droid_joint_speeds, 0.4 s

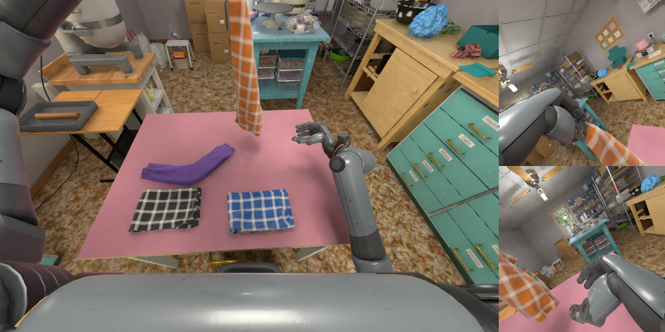R joints -5 16 -2 122 42 -45 56, 581 -182 260, 38 86 -34, 91 -41 0, 40, tips 17 18 123, 26 75 125, 6 75 125, -15 75 121. L joints 91 57 -49 94 80 -59 26, 667 29 631, 32 -27 -91, -72 56 -42, 0, tips 17 -48 120, 25 -59 125, 6 -51 122, -13 -51 121. Torso joints 632. Base. Head 0 54. Camera 123 0 693, 58 0 -81, 0 -100 0

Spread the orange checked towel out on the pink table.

[-0.11, -0.09, -0.04, 0.06, -0.01, 0.10, -0.01, 0.58, 0.000, 0.000, 0.000, 0.000, 0.000, 0.000, 0.000, 0.000, 0.000, 0.000, 0.000, 0.000, 0.03, 0.09, 0.10, 0.15, 0.09, -0.11, 0.06, 1.00, 0.000, 0.000, 0.000, 0.000, 0.000, 0.000, 0.000, 0.000, 0.000, 0.000, 0.000, 0.000, 0.000, 0.000, 0.000, 0.000, 0.00, 0.00]
